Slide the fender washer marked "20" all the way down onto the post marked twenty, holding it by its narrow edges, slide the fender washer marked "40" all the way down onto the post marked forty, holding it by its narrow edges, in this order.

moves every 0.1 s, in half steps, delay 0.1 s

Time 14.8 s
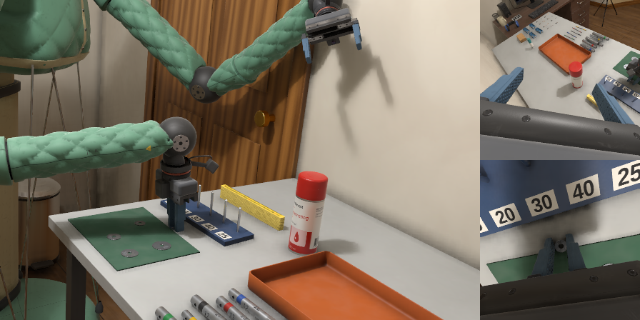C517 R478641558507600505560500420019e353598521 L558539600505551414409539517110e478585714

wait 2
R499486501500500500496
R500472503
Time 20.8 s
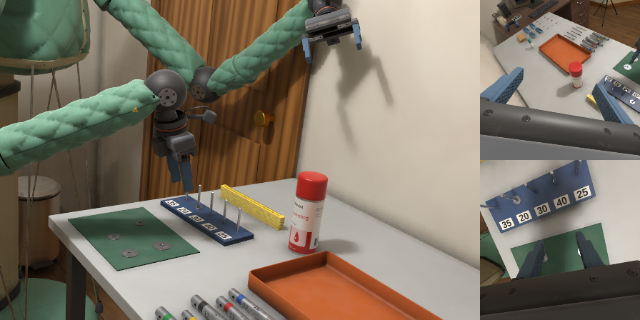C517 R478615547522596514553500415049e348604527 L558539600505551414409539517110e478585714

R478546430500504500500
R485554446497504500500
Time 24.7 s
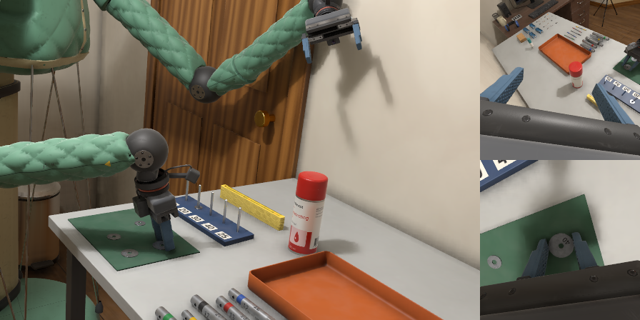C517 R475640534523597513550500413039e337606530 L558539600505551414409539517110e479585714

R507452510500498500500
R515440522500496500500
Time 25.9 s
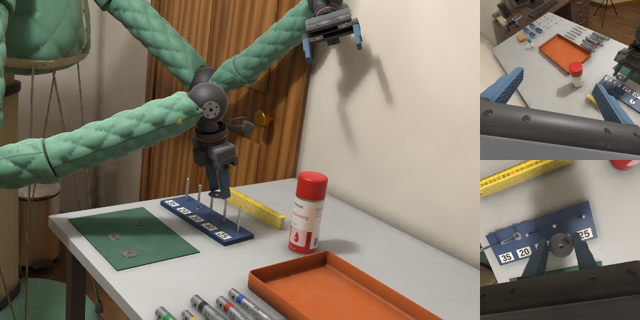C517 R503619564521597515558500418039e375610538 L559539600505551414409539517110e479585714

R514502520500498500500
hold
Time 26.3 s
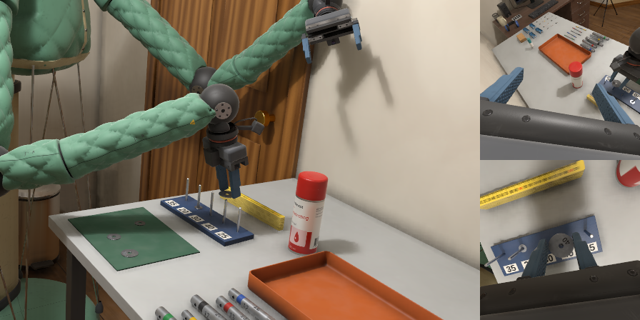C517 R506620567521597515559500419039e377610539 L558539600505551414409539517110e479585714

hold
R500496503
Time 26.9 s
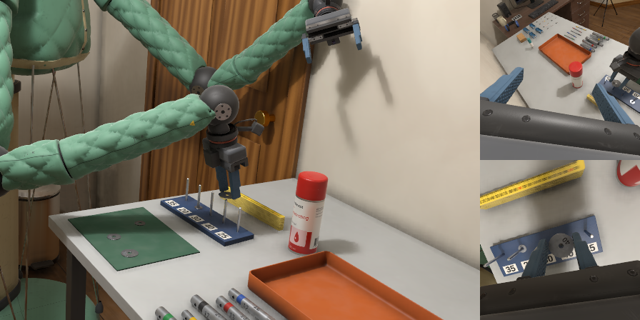C517 R506622567521597516559500419039e377610539 L558539600505551414409539517110e479585714

R499510501
R498512504
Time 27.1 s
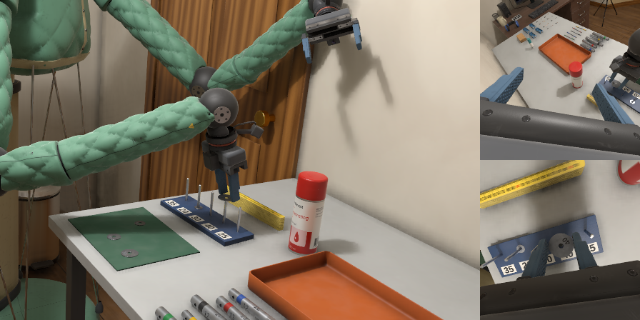C517 R506623567521597516559500419039e376610539 L558538600505551414409539517110e479585714

R497516503
R497522503
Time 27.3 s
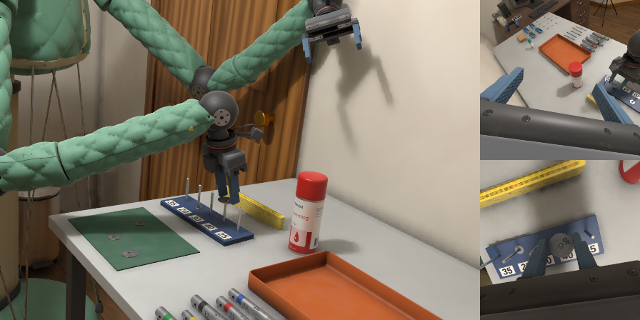C517 R506625567521597515559500419039e376611540 L558539600505551414409539517110e479585714

R499528501
R499534501
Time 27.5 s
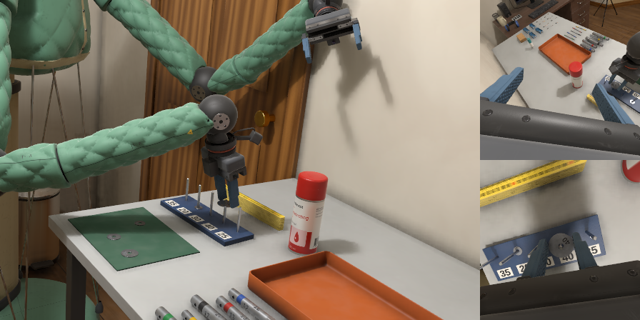C517 R506628567521597516559500419039e375612540 L558539600505551414409539517110e479585714

R499536501
R497534503
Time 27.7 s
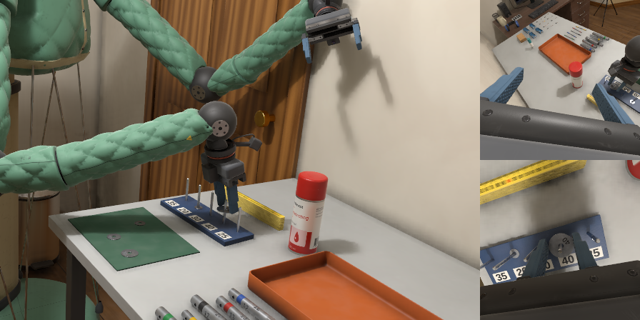C517 R506632567521597516559500419039e374613541 L558539600505551414409539517110e479585714

R499526501
R499516501
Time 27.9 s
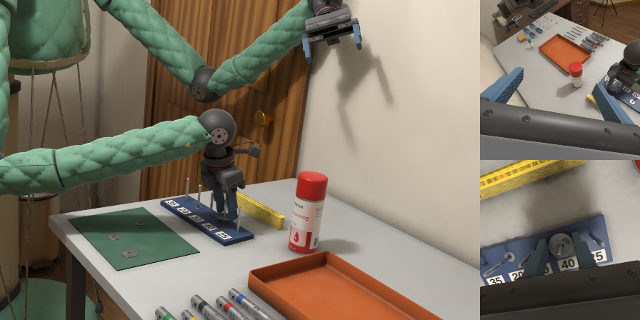C517 R506636567521597515559500419039e373613542 L558539600505551414409539517110e479585714

R498508504e508498500
R498504504
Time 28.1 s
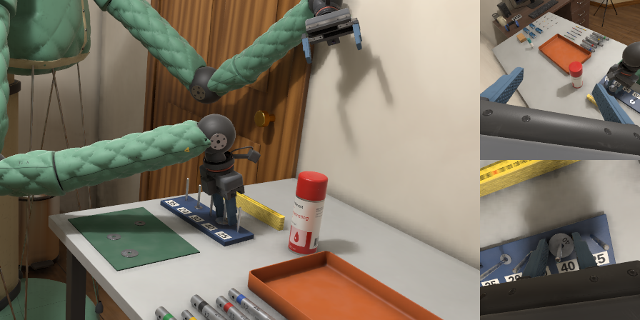C517 R506637567521597515559500419039e372613542 L558539600505551414409539517110e479585714

R499500501
hold
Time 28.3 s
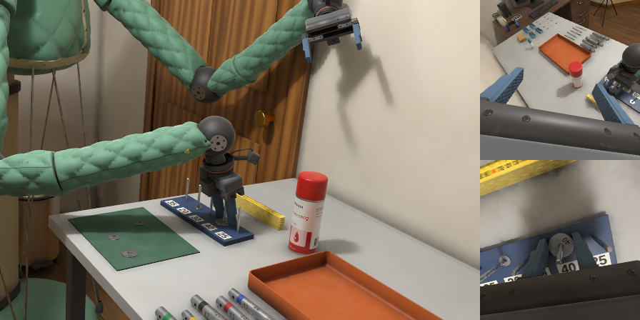C517 R506638567521597515559500419039e372613542 L558539600505551414409539517110e479585714

R499498501
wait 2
R497498503500500500510
hold
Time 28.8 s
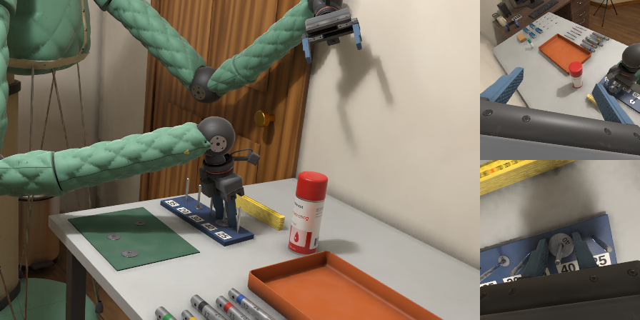C517 R506638567521597515559500419039e372613542 L558539600505551414409539517110e479585714

hold
hold
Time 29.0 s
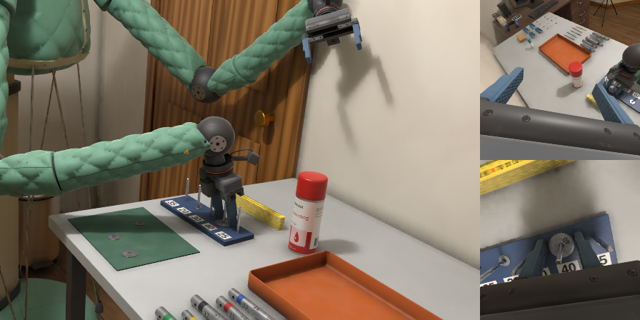C517 R506638567521597515559500419048e372613542 L558539600505551414409539517110e479585714

hold
hold
R499480501
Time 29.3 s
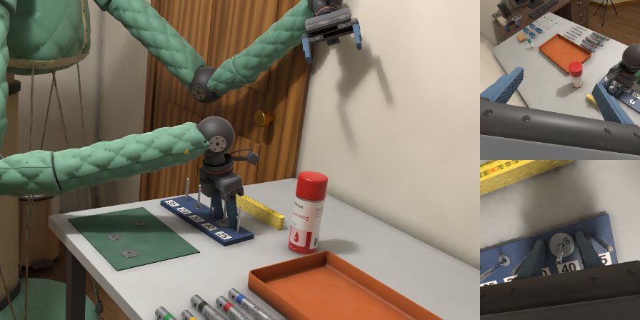C517 R506638567521597515559500419048e372613542 L558539600505551414409539517110e479585714

R499460501
R496440498
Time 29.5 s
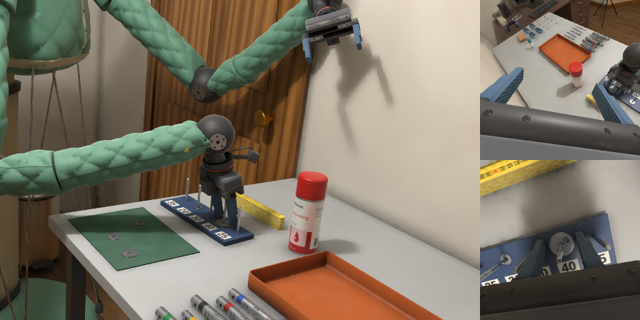C517 R506634567521597515559500419049e373613541 L559539600505551414409539517110e479585714

R492428497
R489412494e525480480
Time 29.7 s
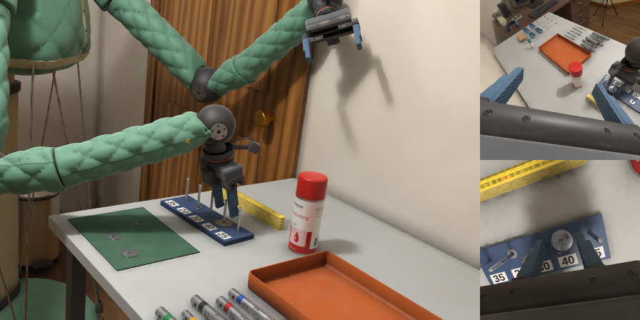C517 R505627566521597515559500419049e374611540 L559539600505551414409539517110e479585714

R487408493e526476478
R485412492e526478481
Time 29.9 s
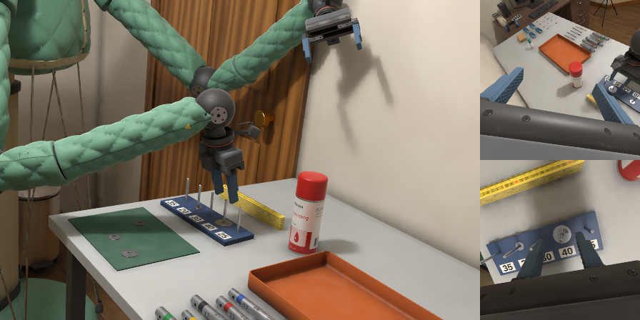C517 R504618565521597515559500419049e376609537 L558538600505551414409539517110e479585714

R485422492
R487438493
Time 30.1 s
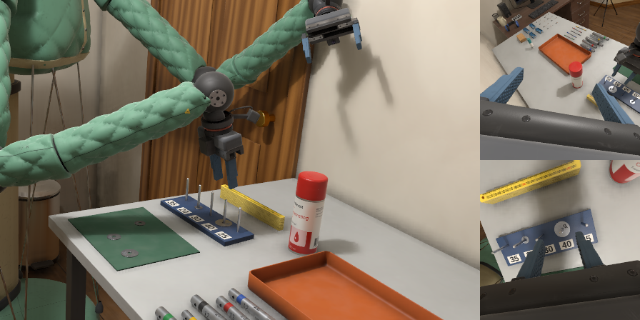C517 R502610564521597515559500419049e377607535 L558539600505551414409539517110e478585714

R490454495
R494476500
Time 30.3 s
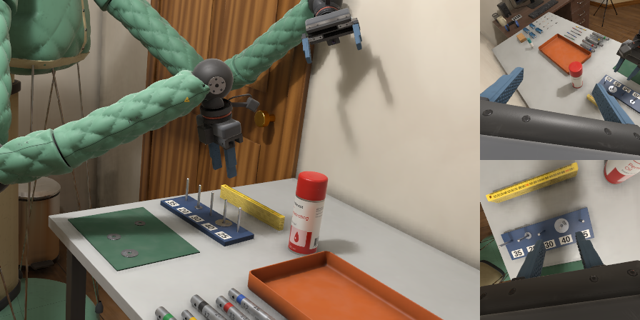C517 R502605564521597515559500419049e378606534 L558539600505551414409539517110e479585714

R496490501
R497496503
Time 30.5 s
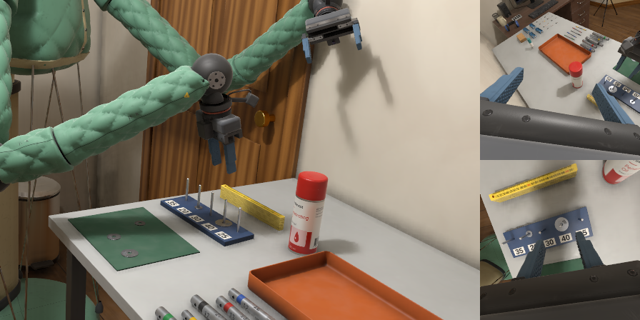C517 R501604564521597515559500419049e378606534 L558539600505551414409539517110e479585714

hold
hold
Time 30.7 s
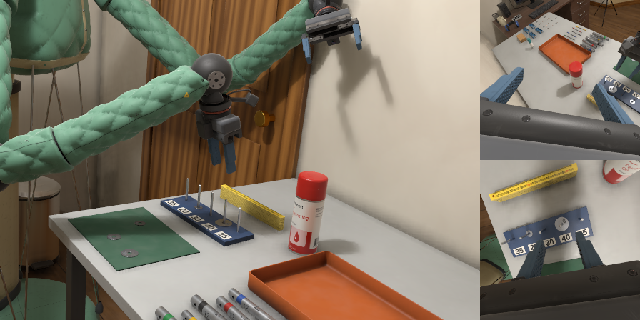C517 R501604564521597515559500419049e378606534 L558539600505551414409539517110e479585714

hold
hold
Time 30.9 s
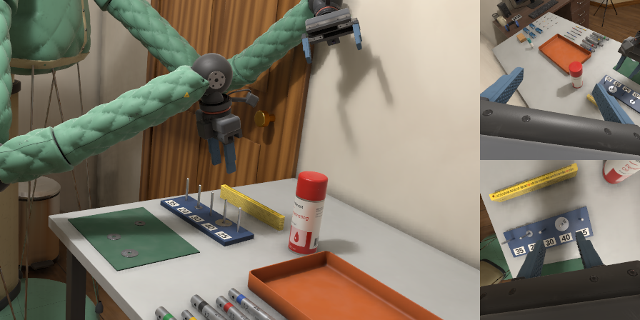C517 R501604564521597515559500419049e378606534 L558539600505551414409539517110e479585714

hold
hold
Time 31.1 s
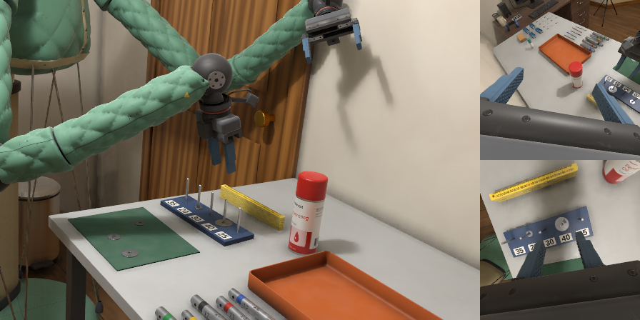C517 R501604564521597515559500419049e378606534 L558539600505551414409539517110e479585714

done
